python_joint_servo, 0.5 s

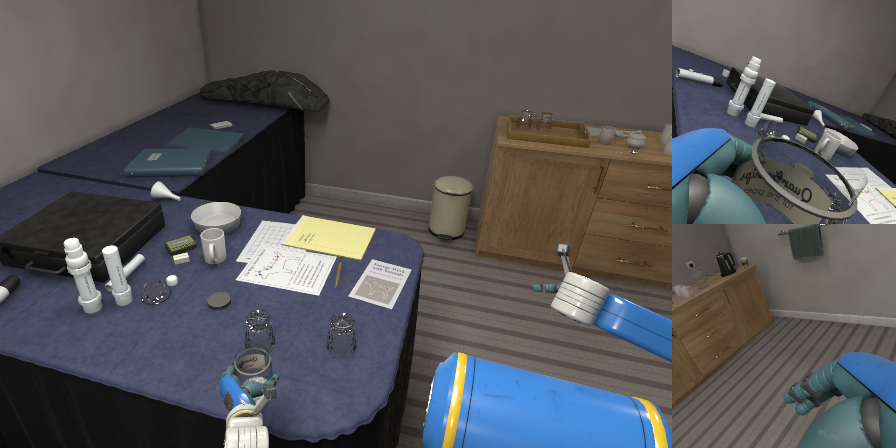R joints -52 99 78 131 -118 104 -20, 424 -491 1207, 79 -17 -59, -34 -92 -18, 96, tips 15 -12 123, 21 106 124, 4 106 125. L joints 15 13 -4 131 8 -71 87, 594 139 1045, 62 -69 -37, -74 -67 0, 62, tips 15 -9 124, 21 -85 125, 4 -88 125. Torso joints 580. Base. Camera -86 256 1821, 79 -34 -51, -38 -92 2
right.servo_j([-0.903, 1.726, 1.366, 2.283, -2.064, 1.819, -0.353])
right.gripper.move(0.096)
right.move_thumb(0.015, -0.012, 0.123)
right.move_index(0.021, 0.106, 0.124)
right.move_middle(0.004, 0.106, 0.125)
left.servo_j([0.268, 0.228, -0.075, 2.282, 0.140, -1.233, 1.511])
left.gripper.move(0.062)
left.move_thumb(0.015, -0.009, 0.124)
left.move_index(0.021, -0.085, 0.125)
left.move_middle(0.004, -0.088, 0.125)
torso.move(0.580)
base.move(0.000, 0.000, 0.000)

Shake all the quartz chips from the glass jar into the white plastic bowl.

right.servo_j([-0.902, 1.732, 1.367, 2.285, -2.062, 1.823, -0.348])
left.servo_j([0.267, 0.230, -0.071, 2.280, 0.146, -1.232, 1.510])
left.gripper.move(0.047)
left.move_thumb(0.017, -0.042, 0.118)
left.move_index(0.020, -0.065, 0.123)
left.move_middle(0.004, -0.076, 0.124)
base.move(-0.039, -0.117, 0.144)
